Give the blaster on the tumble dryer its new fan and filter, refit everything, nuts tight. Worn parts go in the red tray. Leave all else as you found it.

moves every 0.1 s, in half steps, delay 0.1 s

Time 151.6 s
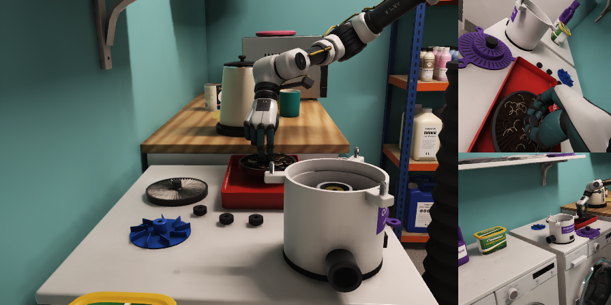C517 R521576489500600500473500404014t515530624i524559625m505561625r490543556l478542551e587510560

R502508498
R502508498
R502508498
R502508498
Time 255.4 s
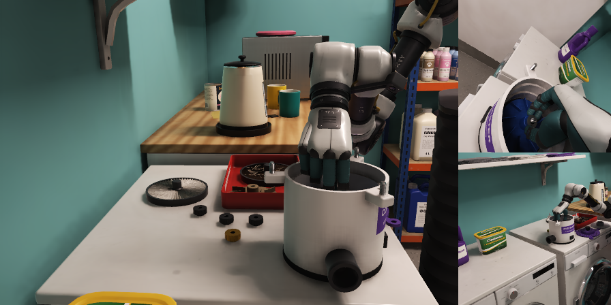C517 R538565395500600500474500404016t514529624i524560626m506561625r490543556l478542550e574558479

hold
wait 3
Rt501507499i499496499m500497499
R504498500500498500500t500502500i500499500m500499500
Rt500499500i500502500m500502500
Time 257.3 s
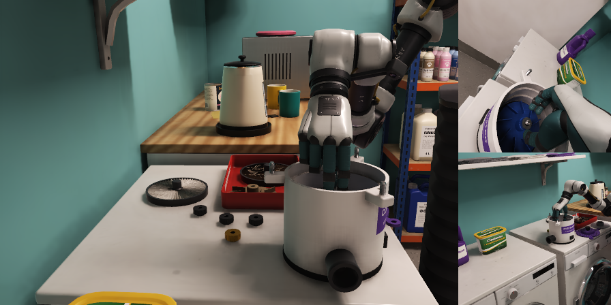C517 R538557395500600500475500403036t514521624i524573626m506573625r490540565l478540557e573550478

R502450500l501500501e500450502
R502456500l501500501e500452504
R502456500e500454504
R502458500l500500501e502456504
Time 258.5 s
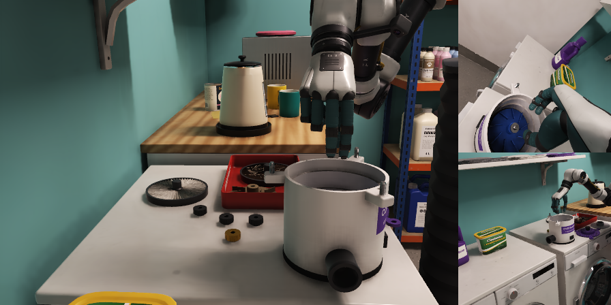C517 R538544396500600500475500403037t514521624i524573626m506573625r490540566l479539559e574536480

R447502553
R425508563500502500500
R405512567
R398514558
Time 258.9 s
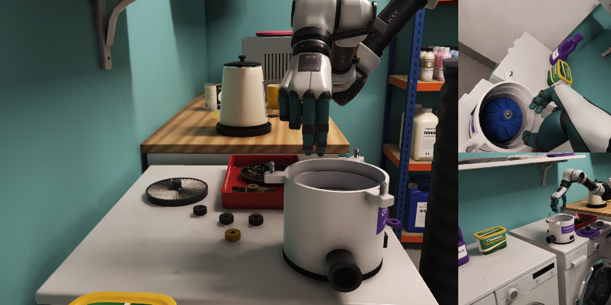C517 R527545405500600500474500403040t515519624i524575626m506575625r490540566l479539559e559524500

R391520543
R392528532
R402540516
R421550508
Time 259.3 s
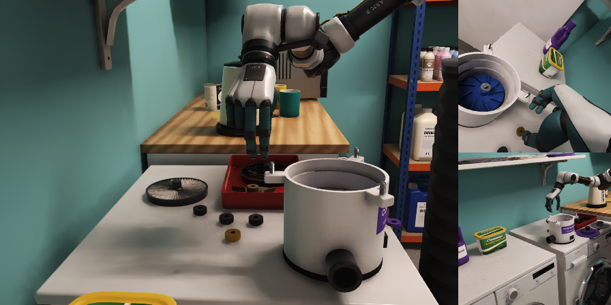C517 R506550414500600500474500403040t515519624i524575626m506575625r490540566l479539559e552514504

R452550501
R478542500
R496524500
hold
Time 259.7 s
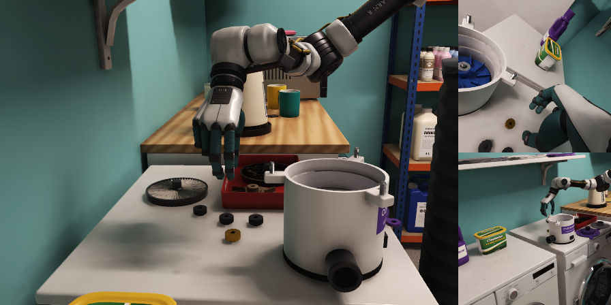C517 R496560415501600500474500403040t515519624i524575626m506575625r490540566l479539559e554518498

hold
hold
hold
B496499502
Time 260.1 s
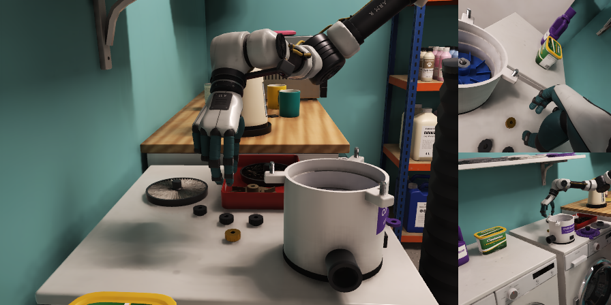C517 R497560415500600500474500403040t515519624i524575626m506575625r490540566l479539559e554518498

B486496509
B472493518
B462490525
B457489527
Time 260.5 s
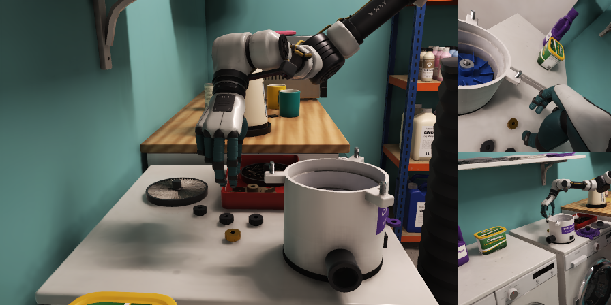C517 R500561415500600501477501403040t515519624i524575626m506575625r490540566l479539559e554518505

B462490524
B473493517
hold
hold
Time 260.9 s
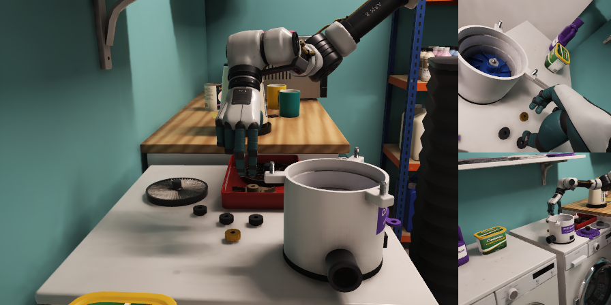C517 R507559423500600499483499401040t515519624i524575626m506575625r490540566l479539559e556519509

hold
hold
hold
hold
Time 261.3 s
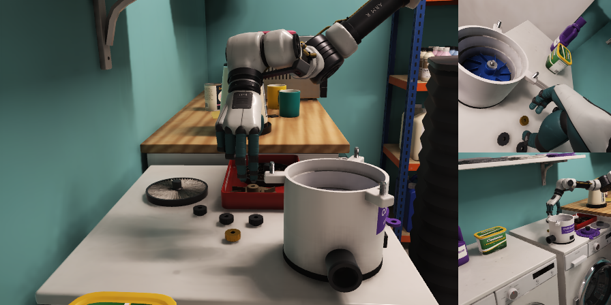C517 R506561419500600501483501401040t515519624i524575626m506575625r490540566l479539559e555518509

hold
hold
hold
hold
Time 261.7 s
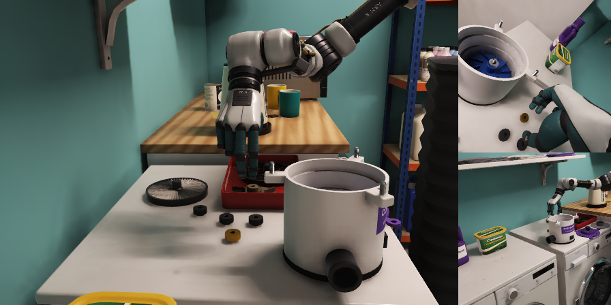C517 R506560421500600500483500401040t515519624i524575626m506575625r490540566l479539559e555518510

hold
R491506489500506500500
R480516478500512500500
R470534461500514500500
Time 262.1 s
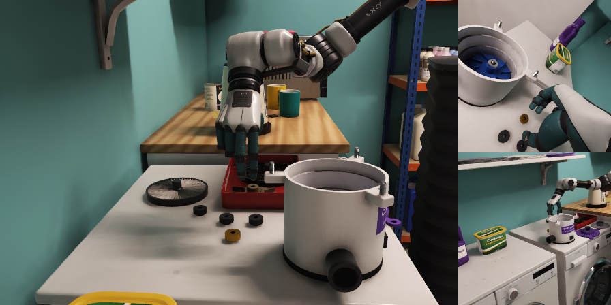C517 R505561420500600500481500402040t515519624i524575626m506575625r490540566l479539559e556520505

R464546454500512502500
R472552459500508502500
R482548474
R495538489
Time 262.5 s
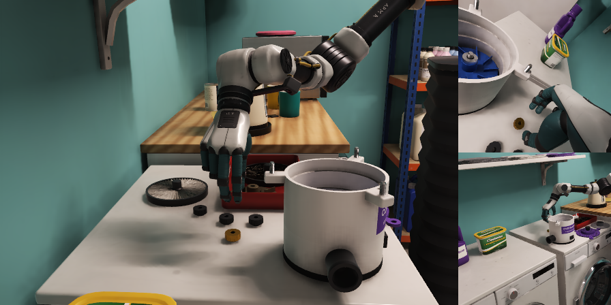C517 R499570412500600500474500403040t515519624i524575626m506575625r490540566l479539559e560523491

R500528500
R502514502
hold
hold
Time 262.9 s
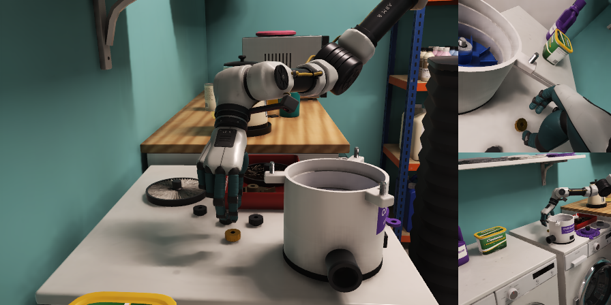C517 R498576411500600500474500404040t515519624i524575626m506575625r490540566l479539559e562523489

hold
R502512502
R502530502
R502540502
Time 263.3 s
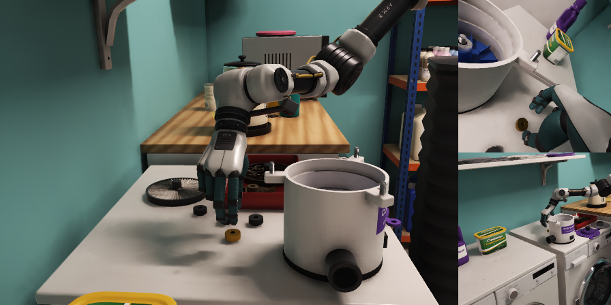C517 R498579411500600500474500403040t515519624i524575626m506575625r490540566l479539559e562524488

R502540500
R502532500
R504526500t500505500i500493500m500495500
R502512502
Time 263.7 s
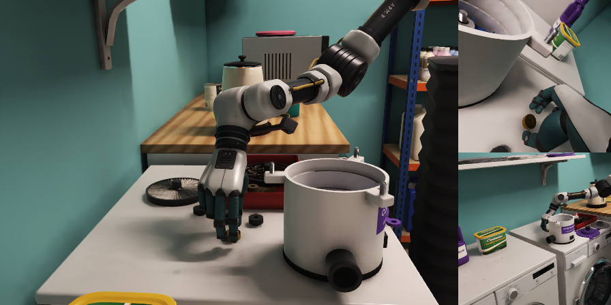C517 R498586411500600500474500404038t515520624i524573626m506573625r490540566l479539559e563524485

Rt500505500i500493500m500495500
Rt500504500i500493499m500495500
Rt500504500i500493500m500495500
Rt500504500i500494500m500495500
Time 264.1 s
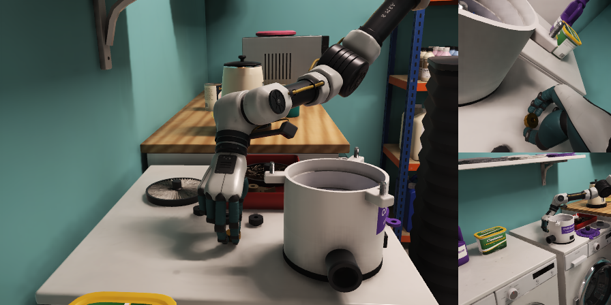C517 R498587411500600500474500404024t515526624i524564626m506566625r490540566l479539559e563524484

Rt500499500i499500500m500495500
Rm500495500
Rt500504499i499495499m500499499
Rt500511498i500492499m500498499r500500499l500500499
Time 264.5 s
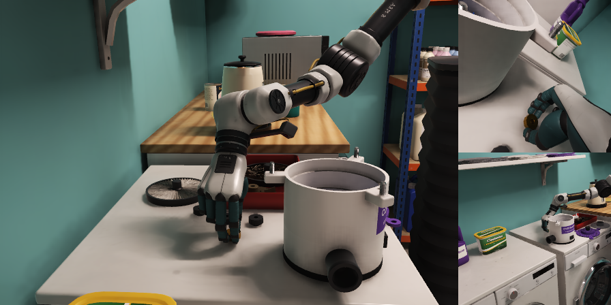C517 R498587411500600500474500404023t515524625i523563626m506563626r490540566l479539559e563524484

Rt500512498r500500497l501500497
Rt501512497i499494498m500497498
Rt502512497i498493497m500495498r500500497l501500497
Rt502512497r500500497
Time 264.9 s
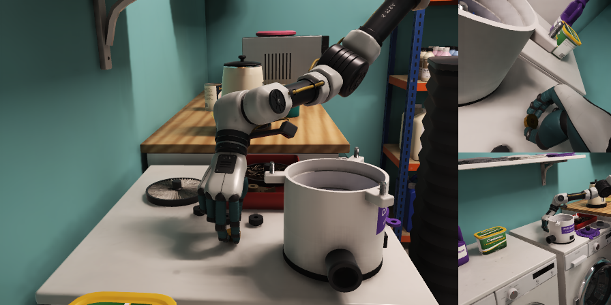C517 R498587411500600500474500404021t514527624i524562626m506563625r490540563l479540556e563524484

R502488500t502512497r500500497l500500498
R504476500t502513497i499492498r500500497l500500498
R504452500r500500497l500500498
R506428503l500501498
